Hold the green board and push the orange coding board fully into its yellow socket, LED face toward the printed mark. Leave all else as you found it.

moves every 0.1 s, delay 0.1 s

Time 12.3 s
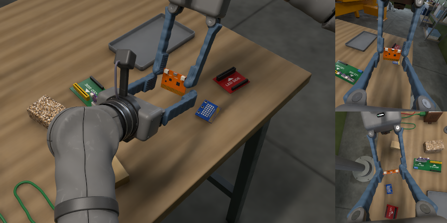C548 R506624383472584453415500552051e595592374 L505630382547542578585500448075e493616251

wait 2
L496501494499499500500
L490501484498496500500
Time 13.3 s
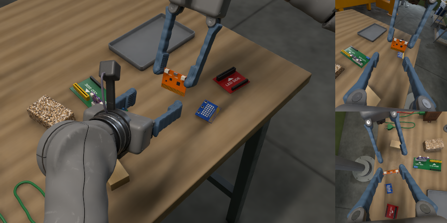C548 R506625384472585455416501554051e595592374 L496632375533550580594495465075e489614241

R506517529511513491500 L482505516489480499500
R506519532512514490500 L482505516489479499500
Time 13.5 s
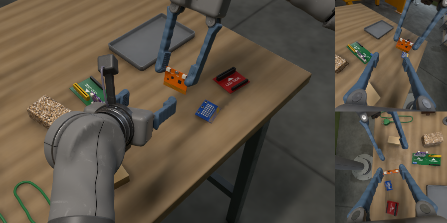C548 R507627388473587460419502558051e595591375 L493633377524555580597492477075e488613243

R506521531512514490500 L482505516489479499500
R505524527511513492500e498503497 L482505515489479500500
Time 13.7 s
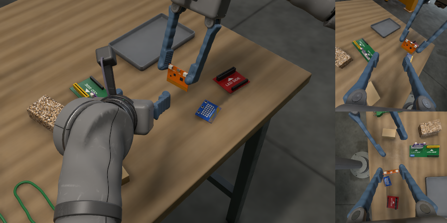C548 R508630393475591468424502564051e595591375 L490634380515560579599490488075e488611247

R504523520509510494500 L483505515489479500500
R503521512506507496500 L482505515489479500500
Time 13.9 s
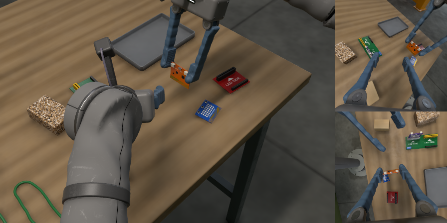C548 R509634398478594475429502570051e595590375 L487635382506565576599490501075e488610251

R501515505504504497500 L483505514489479499500
R500509501 L483505514490479499500
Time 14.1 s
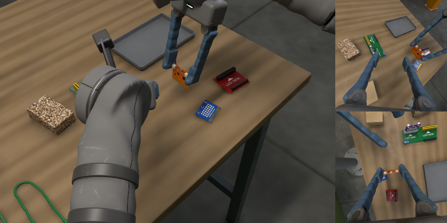C548 R510637400480596480432501574051e595592374 L484636385497569572599490514075e490608256

L483505514490479499500
L483505514489479500500
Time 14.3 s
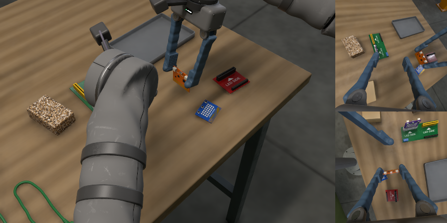C548 R510639401481596482434501575051e594592374 L481637387489574567596490526075e491606262

L483505514489479500500
L484505514489480500500
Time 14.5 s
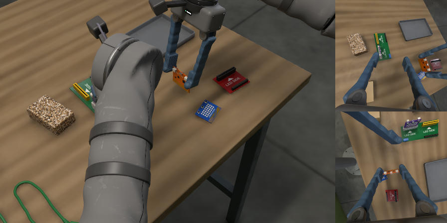C548 R510640401481597482434501575051e594592374 L478637390482578561592491538075e493604268

L485507513489480500500
L487511511490482499500
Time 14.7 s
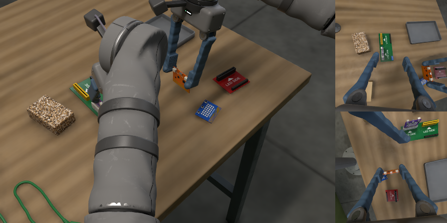C548 R510640401481597482434501575051e594592374 L476639392476581553587494549075e497600275

L491515508492485500500
L494518504495490500500
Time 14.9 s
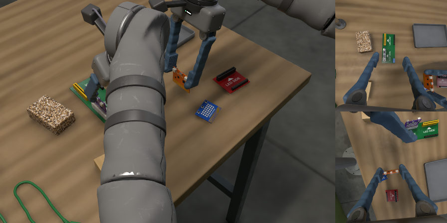C548 R510640401481597482434501575051e594592374 L473640394471584545581497559075e501596283

L498515502
L499509500499498500500
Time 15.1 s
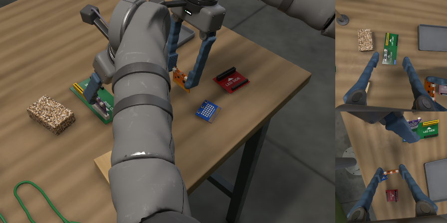C548 R510640401481597482434501575051e594592374 L472643395468586539576499565075e504594287

hold
hold
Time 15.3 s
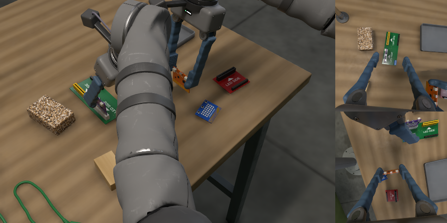C548 R510640401481597482434501575051e594592374 L472645395467586538575500566075e505594288

hold
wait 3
L500509500
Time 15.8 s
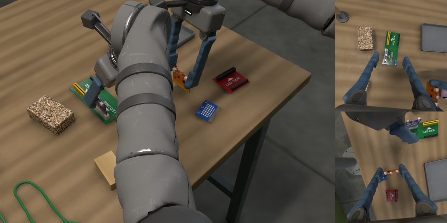C548 R510640401481597482434501575051e594592374 L472645395467587538575500566075e505594288

L501518500
L501527500
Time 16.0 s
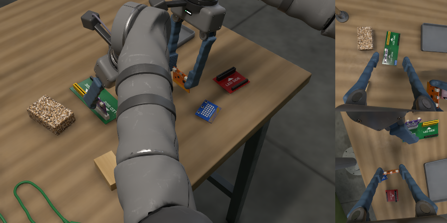C548 R510640401481597482434501575051e594592374 L472646395467587538575500566075e505594288

L501529500
L501528499
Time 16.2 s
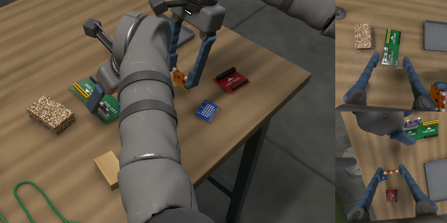C548 R510640401481597482434501575051e594592374 L472651395467587538575500566075e506596288

L500525500
L500519500
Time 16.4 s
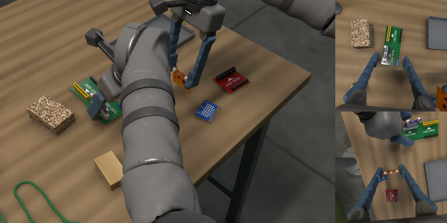C548 R510640401481597482434501575051e594592374 L472656395467587538575500566075e507597288

L500513500
L501507500
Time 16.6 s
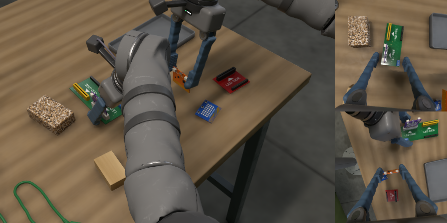C548 R510640401481597482434501575051e594592374 L472659395467587538575500566075e508598288

hold
hold
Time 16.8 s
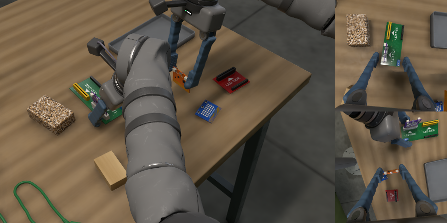C548 R510640401481597482434501575051e594592374 L472660395467587538575500566075e509598288

L500501500500500500490
L500501500500500500490
L500501500500500500490
hold
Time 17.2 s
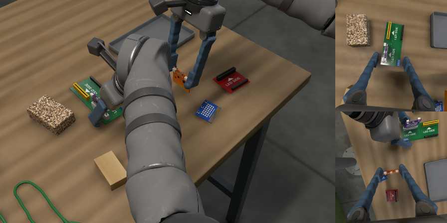C548 R510640401481597482434501575051e594592374 L472660395467586538575500566075e509598288

hold
L500501500500500500483
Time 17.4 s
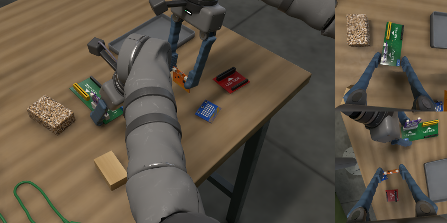C548 R510640401481597482434501575051e594592374 L472660395467586538575500566065e509598288

hold
hold
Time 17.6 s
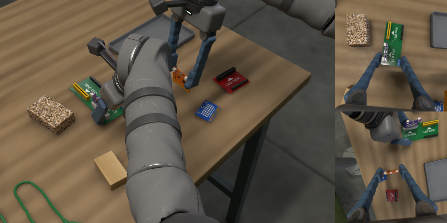C548 R510640401481597482434501575051e594592374 L472660395467586538575500566059e509598288

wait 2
L509501494
L520501488
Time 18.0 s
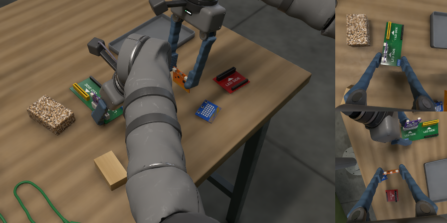C548 R510640401481597482434501575051e594592374 L472660395467586538575500566059e509598288

L530500482
L536500479
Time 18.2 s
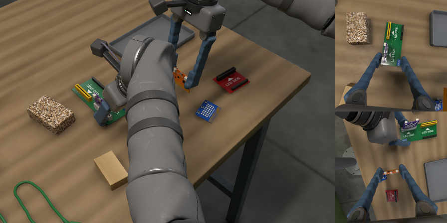C548 R510640401481597482434501575051e594592374 L475660394467586538575500566059e508601286

L539500478e497524477
R499500499 L540500477
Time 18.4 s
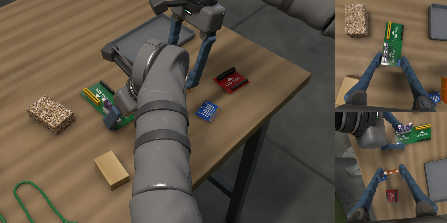C548 R510640401481597482434501575051e594592374 L480660390467586538575500566059e507605282

R493500494 L541500477
R486501487 L542501477
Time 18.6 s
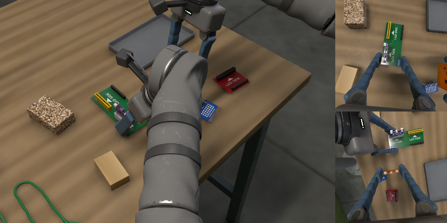C548 R509640401481597482434501575051e594592374 L487660386466586538575500566059e507610278

R479501479 L541500477
R475502474 L540500477
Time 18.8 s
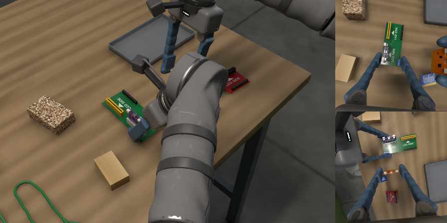C548 R508640399481597482434501575051e593592373 L494660383467586538575500566059e507613275

R472503472 L539500478e509517488
R471504472500499501500 L537500479e509515490
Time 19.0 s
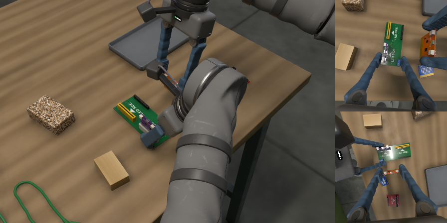C548 R504640395481597482434501575051e590591371 L501660379467586538575500566059e509617272

R475509476 L530500484
R480513480 L521501488
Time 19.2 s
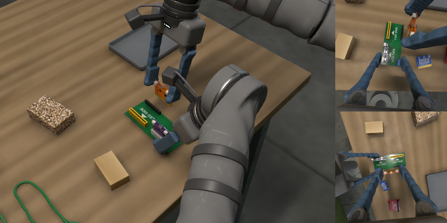C548 R499641390481597482433501575051e586590368 L507660375467586538575500566059e510620270

R488518488 L512501494
R494519494
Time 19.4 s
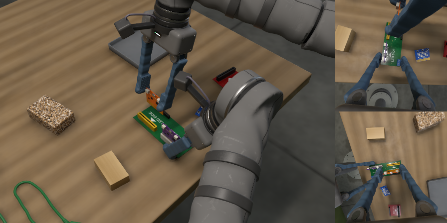C548 R495643386481596482433501574051e583590365 L512660373467586538575500566059e512622269

R498517499
R500512500
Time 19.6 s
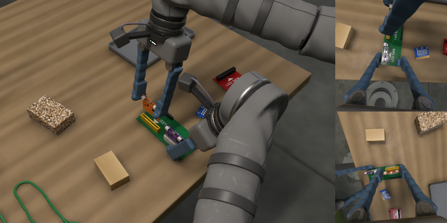C548 R494646385481596482433501574051e582590364 L513660372467586538575500566059e512622269

hold
hold
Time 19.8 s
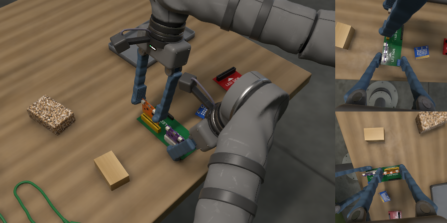C548 R493648385481596482433500574051e582591363 L513660372467586538575500566059e512622269

R500501500
hold
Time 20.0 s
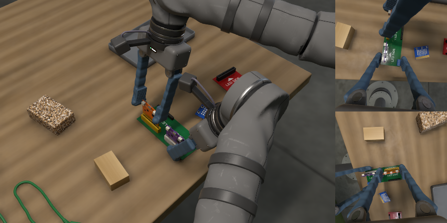C548 R494649385480596482433500574051e583592363 L513660372467586538575500566059e512622269

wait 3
R500501499
R500502499
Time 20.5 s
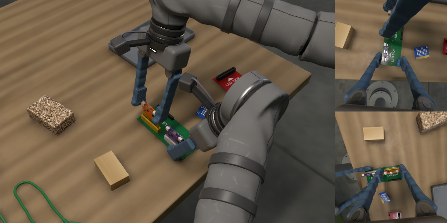C548 R493649385480596482433500574051e583592363 L513660372467586538575500566059e512622269

R500504500
R500505500
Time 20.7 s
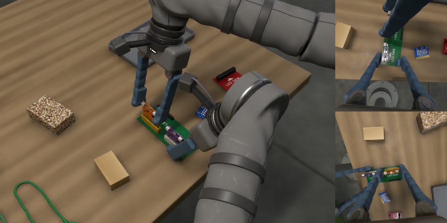C548 R493649385480596482433500574051e583592363 L513660372467586538575500566059e512622269

R500506500
R500506500
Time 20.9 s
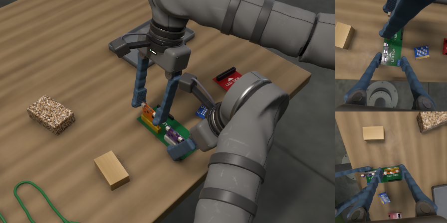C548 R493650385480596482433500574051e583592363 L513660372467586538575500566059e512622269

R500508500
R500510500
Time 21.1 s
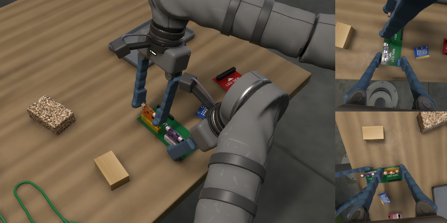C548 R493650385480596482433500574051e582592363 L513660372467586538575500566059e512622269

R500512500
R500514500
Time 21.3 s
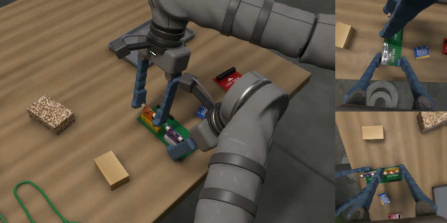C548 R493651385480596482433500574051e582592363 L513660372467586538575500566059e512622269

R501515500
R501514500
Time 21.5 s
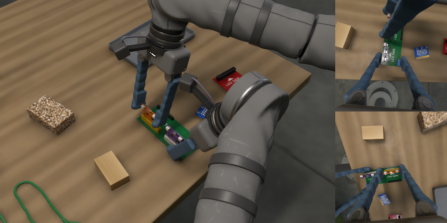C548 R493652385480596482433500574051e582592363 L513660372467586538575500566059e512622269

R501511500
R501507500501500499500
R501503500
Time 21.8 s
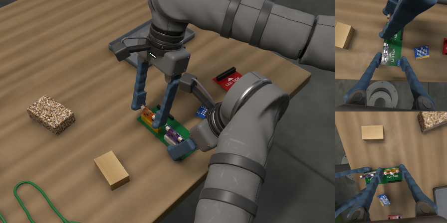C548 R493652385480596482433500574051e582592362 L513660372467586538575500566059e512622269

R501501500
R501499500
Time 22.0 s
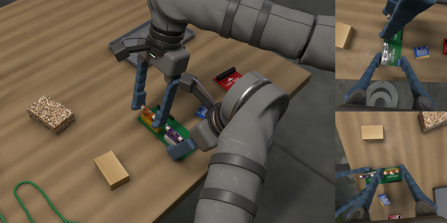C548 R493652385481596482433500574051e582592362 L513660372467586538575500566059e512622269

hold
hold
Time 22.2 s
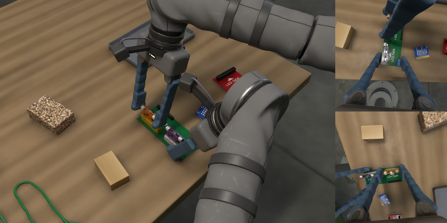C548 R493652385481597482433500574051e582592362 L513660372467586538575500566059e512622269

R500499500500500500500
hold
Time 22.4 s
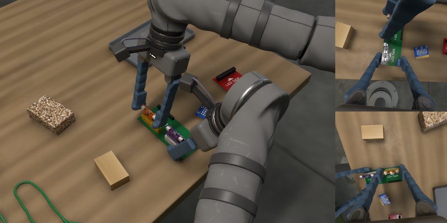C548 R493652385481597483433500574051e582592362 L513660372467586538575500566059e512622269

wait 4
R500498500
hold
hold
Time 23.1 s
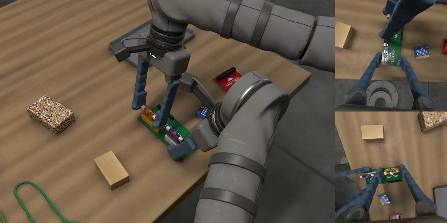C548 R493652385481597483433500574051e582593363 L513660372467586538575500566059e512622269

hold
R501501501
R501502501500500500510
R501502502500500500508
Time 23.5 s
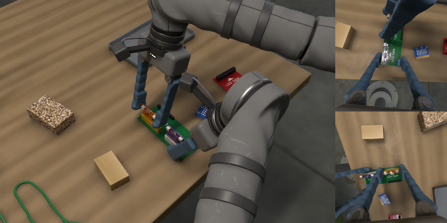C548 R493652385480597483433500574051e583593363 L513660372467586538575500566059e512622269

hold
hold
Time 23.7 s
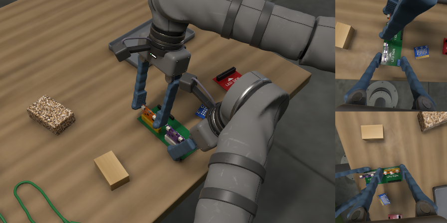C548 R494652385480597483433500574060e583593363 L513660372467587538575500566059e512622269

R501499500
R502490501
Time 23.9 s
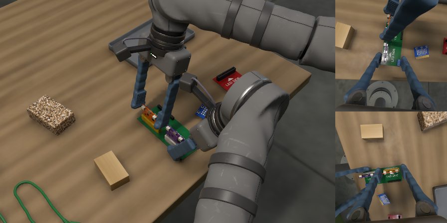C548 R494652385480597483433500574059e583593363 L513660372467587538575500566059e512622269

R506480504
R516472511
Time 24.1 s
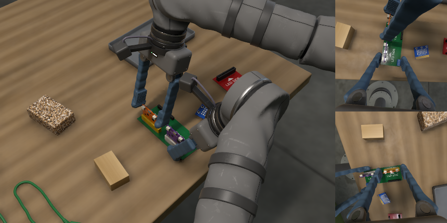C548 R494651385480597483433500574059e583593363 L513660372467587538575500566059e512622269

R527470518
R536471523
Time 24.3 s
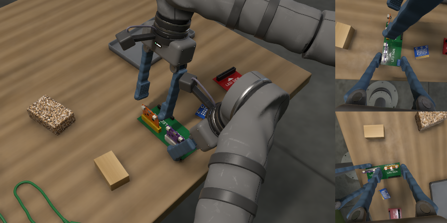C548 R497646387480597483433499574059e585593365 L513660372467587538575500566059e512622269

R540472525499500499500
R540475524
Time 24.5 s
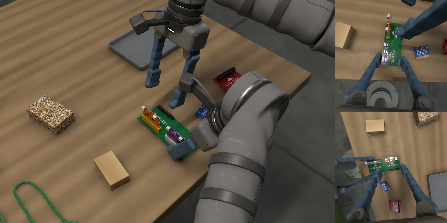C548 R503641391480597483433499574059e590594369 L513660372467587538575500566059e512622269

R536477522
R528483517
